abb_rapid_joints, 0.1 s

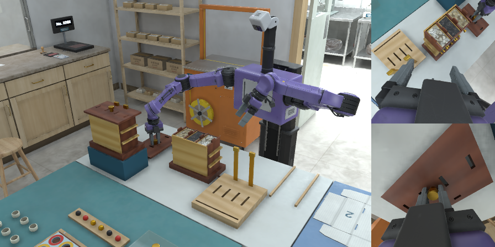R joints 75 56 97 79 -66 -100 -17, 567 -368 37, 0 0 -100, 95 -33 0, 27. L joints 126 68 82 130 -52 -82 46, 438 143 311, 40 -38 -83, -68 -74 1, 94. Torso joints 719. Base. Camera 1580 1065 1009, -59 -68 -44, -74 67 -3
T_ROB_R: MoveAbsJ [75.1,56.2,97.1,79.4,-66.4,-100.3,-16.9], vmax, fine, tool0;
T_ROB_R: g_MoveTo 26.9;
T_ROB_L: MoveAbsJ [125.7,67.6,82.2,129.7,-52.0,-81.8,45.8], vmax, fine, tool0;
T_ROB_L: g_MoveTo 93.9;
Set_torso [718.6];
Set_base [0.0,0.0,0.0];

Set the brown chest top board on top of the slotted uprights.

T_ROB_R: MoveAbsJ [78.7,57.0,96.7,80.8,-63.0,-104.4,-14.5], vmax, fine, tool0;
T_ROB_R: g_MoveTo 0.0;
T_ROB_L: MoveAbsJ [125.7,67.6,82.2,129.8,-52.0,-81.8,45.8], vmax, fine, tool0;
T_ROB_L: g_MoveTo 94.0;
